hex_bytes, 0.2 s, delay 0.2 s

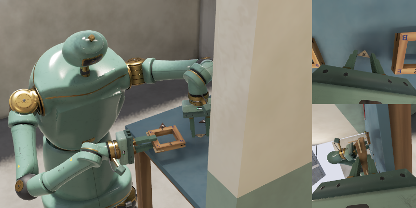R -34 889 1130, 95 0 31, -1 100 0, 19. L 130 899 1188, 7 99 -14, -100 6 -2, 39. Camera 1759, -1 55 84, 100 3 0

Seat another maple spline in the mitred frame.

8017FF7FB800800800E9E8D39B97C386B69637EBF2
